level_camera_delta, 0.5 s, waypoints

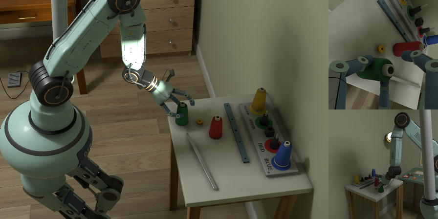R 77 1120 1126, 74 66 -11, 20 -37 -91, 52, tips 0 -29 147, 39 22 147, -22 16 148. Base. Camera 1198, 0 71 71, 100 0 0

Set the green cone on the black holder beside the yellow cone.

R512489499500500500485t500512495i500500500m507484494 B500500500
